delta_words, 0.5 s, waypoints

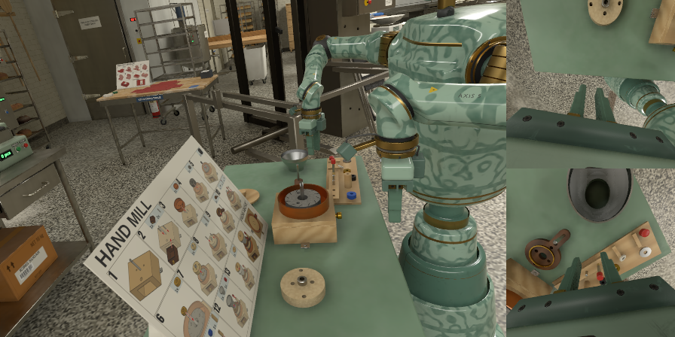R 152 485 1166, 0 100 -1, 57 1 82, 36. L 211 378 556, 0 100 -1, 29 1 96, 18. Base. Camera 598, -6 41 91, 99 14 0

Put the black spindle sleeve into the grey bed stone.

R right 0 tipaway 0 L right 0 B480530483
